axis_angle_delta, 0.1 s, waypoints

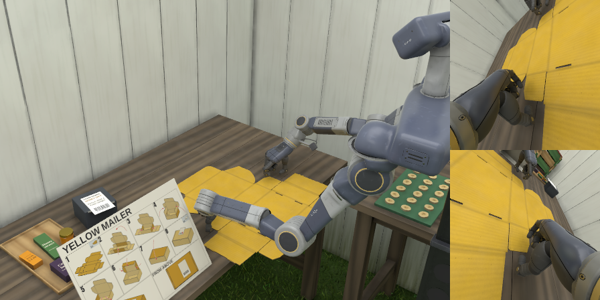R 619 -217 819, 10 10 -99, 37 92 13, 29, tips 16 17 107, 16 77 108, 6 44 75, -10 40 66, -22 39 59. L 626 173 819, 18 -5 -98, -53 83 -14, 29, tips 16 -17 107, 16 -78 108, 6 -44 74, -10 -40 66, -21 -39 60. Base. Camera -271 1228 1904, 54 -68 -50, -78 -62 0

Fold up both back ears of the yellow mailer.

right position: 0.1 0.8 -1.8; rotation: 0.03 0.44 -0.90 0.6; gripper: 2.8; thumb: 0.0 0.0 0.0; index: 0.0 0.0 0.0; middle: 0.0 0.0 0.0; ring: 0.0 0.0 0.0; little: 0.0 0.0 0.0
left position: 0.2 -0.6 -1.8; gripper: 2.8; index: 0.0 0.1 0.0; middle: 0.0 0.0 -0.1; ring: 0.0 0.1 0.0; little: 0.0 0.0 0.0
base: 0.0 0.0 0.0
